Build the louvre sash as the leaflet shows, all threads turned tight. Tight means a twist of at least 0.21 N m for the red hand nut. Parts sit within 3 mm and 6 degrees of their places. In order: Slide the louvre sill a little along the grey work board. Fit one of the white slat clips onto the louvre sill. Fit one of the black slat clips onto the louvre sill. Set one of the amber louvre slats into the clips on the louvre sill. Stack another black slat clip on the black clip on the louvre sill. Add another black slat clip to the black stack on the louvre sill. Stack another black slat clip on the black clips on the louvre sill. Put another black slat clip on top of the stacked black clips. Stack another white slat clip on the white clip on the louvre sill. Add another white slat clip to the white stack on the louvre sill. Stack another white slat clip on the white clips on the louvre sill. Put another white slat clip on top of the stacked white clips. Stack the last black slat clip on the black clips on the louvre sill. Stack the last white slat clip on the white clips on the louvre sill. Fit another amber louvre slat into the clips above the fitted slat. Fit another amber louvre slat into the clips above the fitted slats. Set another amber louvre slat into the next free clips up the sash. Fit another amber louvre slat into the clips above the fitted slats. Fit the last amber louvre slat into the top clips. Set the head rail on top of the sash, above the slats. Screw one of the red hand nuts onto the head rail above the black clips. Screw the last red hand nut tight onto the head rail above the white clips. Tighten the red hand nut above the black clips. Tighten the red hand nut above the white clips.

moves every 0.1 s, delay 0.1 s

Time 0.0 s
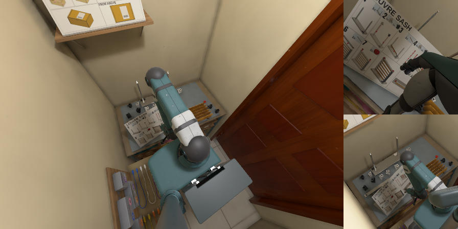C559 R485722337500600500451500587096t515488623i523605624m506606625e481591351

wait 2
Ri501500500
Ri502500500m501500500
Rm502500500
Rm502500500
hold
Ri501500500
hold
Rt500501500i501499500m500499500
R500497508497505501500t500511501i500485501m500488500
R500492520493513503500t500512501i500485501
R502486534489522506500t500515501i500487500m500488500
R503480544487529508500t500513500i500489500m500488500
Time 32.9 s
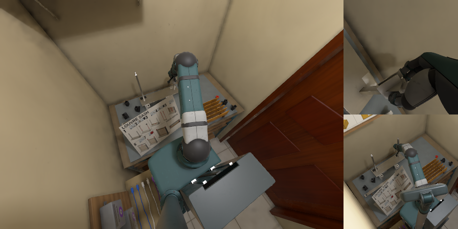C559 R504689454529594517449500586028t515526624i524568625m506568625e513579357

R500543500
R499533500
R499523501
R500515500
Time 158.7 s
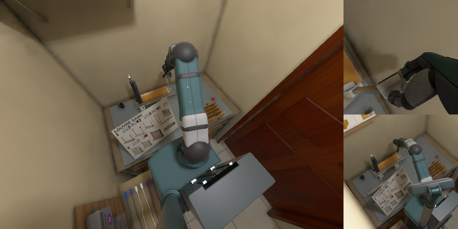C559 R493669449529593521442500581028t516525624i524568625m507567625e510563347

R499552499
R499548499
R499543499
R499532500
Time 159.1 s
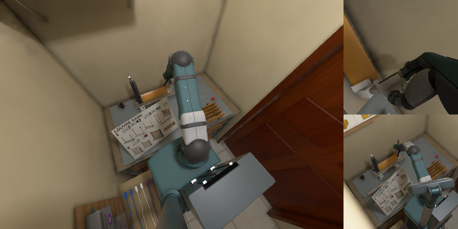C559 R493689449529593521442500581028t515525624i524568625m507567625e508575354

R499523499
R499517499
R499515500t500510498i499494499m499497500
R499511500t500503500i500498500m500499500
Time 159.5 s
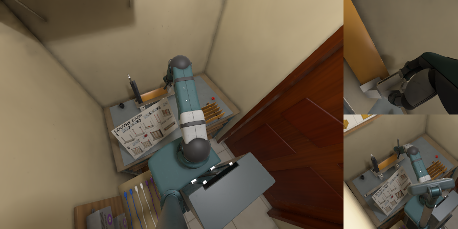C559 R493697449529593521442500581028t515526624i524568625m507568625e508582358

R499507500t500499500i500501500m500501500
Rt500497500i500503500m501503500
Rt500495500i500505500m500505500
Rt500489500i500511500m500511500
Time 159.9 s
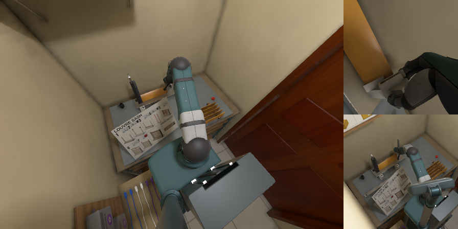C559 R492700449529593521441500581032t515523624i523571625m507570625e508584358

Rt500491500i500508500m499509500
Rt500495500
hold
R498492498
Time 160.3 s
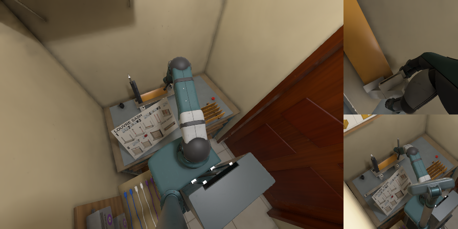C559 R492700449529593521441500581050t515514624i524579625m507579625e508584358

R493479494500499500500
R489470486499498500500t500499500i500501500m500501500
R487470477497499501500
R495477466493503503500
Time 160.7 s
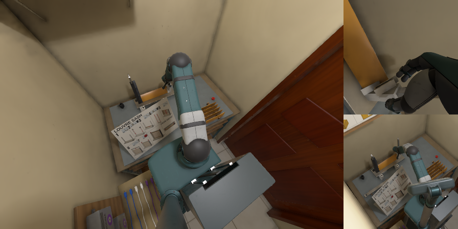C559 R488690443528594520440501580051t515514624i524580625m506580625e506574353

R511484456489510505500
R530492453487519508500
R546498456487527511500
R556505459489531512500
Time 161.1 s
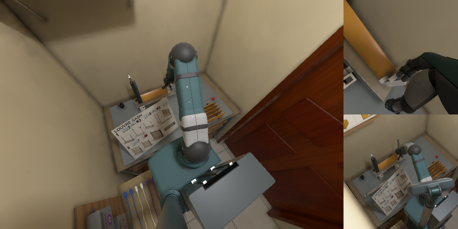C559 R495685427522598503455507589052t515514624i524580625m506580625e509564348

R560511460492532512500
R560516459495532511500
R559519458497531510500
R558519459499530509500
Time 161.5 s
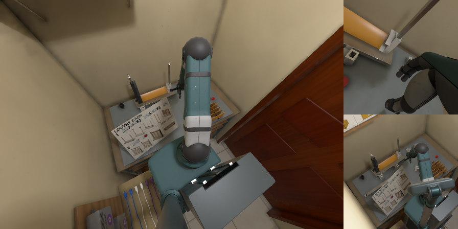C559 R518690409502599488497513599052t515514624i524580625m506580625e520558344

R555519459501529509500
R548517463501526507500
R537514471501520505500
R524509483501512503500
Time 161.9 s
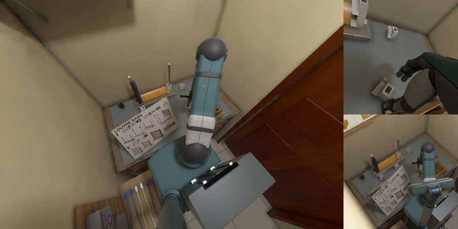C559 R537697394486599491533514593052t515514624i524580625m506580625e532558343

R512504492
R505501498500501500500
hold
hold
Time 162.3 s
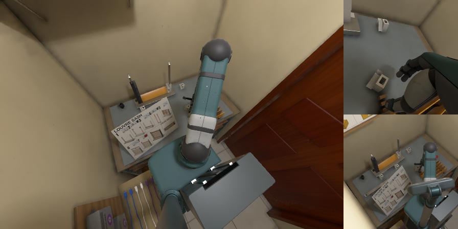C559 R541699391484598493540513591052t515514624i524580625m506580625e536559343

hold
R496509507500498500500
R491517515500497500500
R490523518500496500500
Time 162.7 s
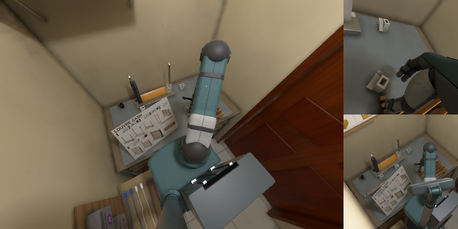C559 R539702394484598492538513592052t515514624i524580625m506580625e535562347

R491523516500497500500
R493521510500498500500
R495519504500498500500
R496517501
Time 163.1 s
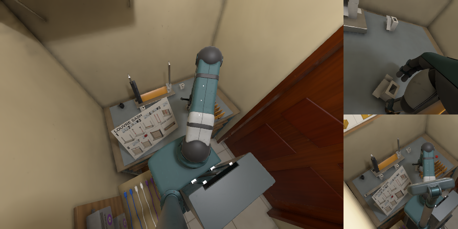C559 R537710398484598491535514593052t515514624i524580625m506580625e534569351

R497514500
R499509500
R500505500t500506500i500494500m500494500
R500503500t500512500i500488500m500488500
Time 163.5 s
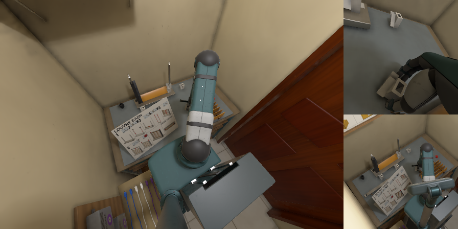C559 R536715398485598491534514593052t515514624i524580625m506580625e534574354

Rt500512500i500488500m500488500
Rt500504500i500496500m500496500
Rt500504499i500498499m500498499
Rt501508498i500496499m500496498
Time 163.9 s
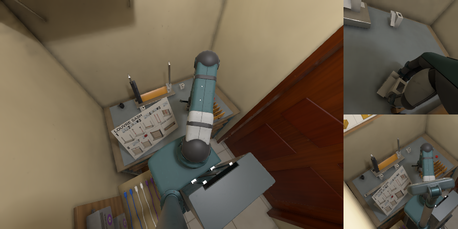C559 R536716398485598491534514593032t515523625i524570626m506570626e534575355

Rt501512497i499494499m500494498
R499498500
R498486501500499500500t501511498i499493499m499494499
R495471504500497499500
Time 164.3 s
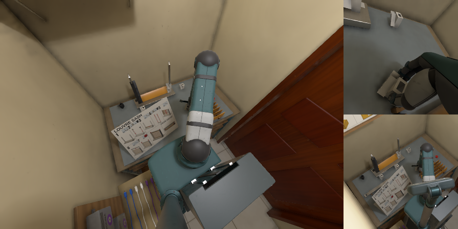C559 R536715398484598491534514593029t515526624i523569625m507569625e534575354

R488457512500493498500
R481449519499489497500t501512497
R476443525499486496500
R473440526499485496500
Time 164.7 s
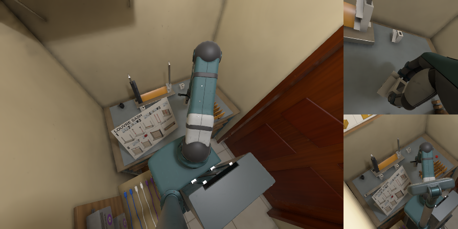C559 R530697404489599489523513596028t515525624i523568625m506568625e530563347

R472440526500485496500
R472440526500486496500
R472440527500486496500
R472440527499486496500
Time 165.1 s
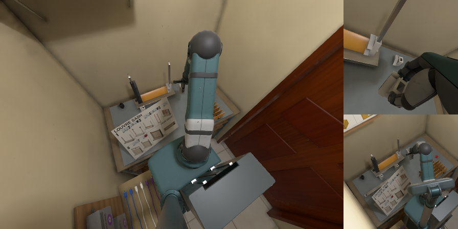C559 R520672414498599488504512599028t515525624i523568625m506568625e523550337

R472440527499487496500
R472440527500487496500
R472441527501487496500
R471442528500486496500
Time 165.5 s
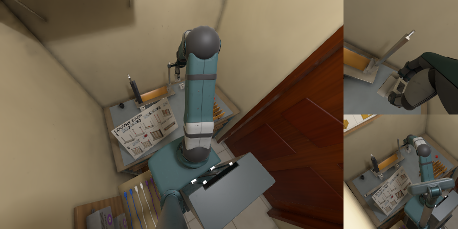C559 R509648426507599488485513598028t515525624i523568625m506568625e519545330

R469446530500486495500
R468451534501487496500
R469462536501489497500
R471476535501490497500
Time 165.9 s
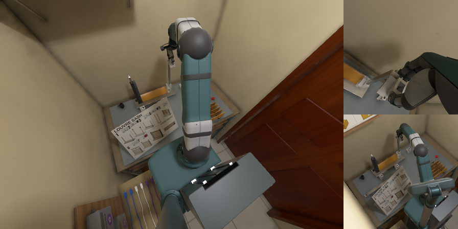C559 R497626439515598490468514594028t515525624i523568625m506568625e515547332

R480495525501493498500t500511497
R489506514
R496507505501499500500
hold
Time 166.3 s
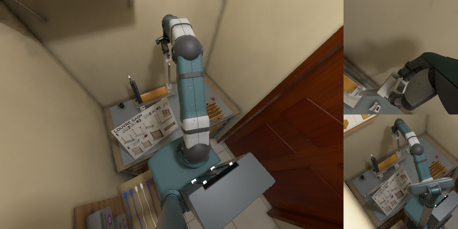C559 R490624448519598492461515591028t515525624i523568625m506568625e511555340

hold
hold
R501505500502500501500
R501510500503501501500
